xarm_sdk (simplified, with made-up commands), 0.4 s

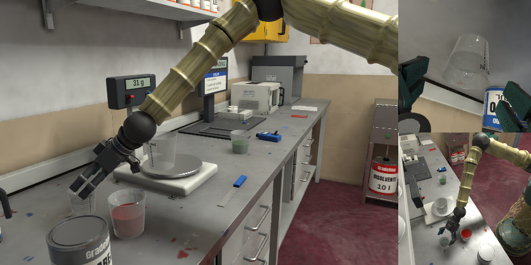R 961 -205 93, 68 16 -72, -22 97 0, 103. Camera 431 423 440, 29 -92 -26, -95 -30 -1
arm.set_servo_cartesian([960.6, -205.4, 92.6, -180.0, 44.3, -167.0])
arm.set_gripper_position(781)

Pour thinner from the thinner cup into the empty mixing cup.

arm.set_servo_cartesian([989.8, -198.1, 62.8, -180.0, 44.5, -167.1])
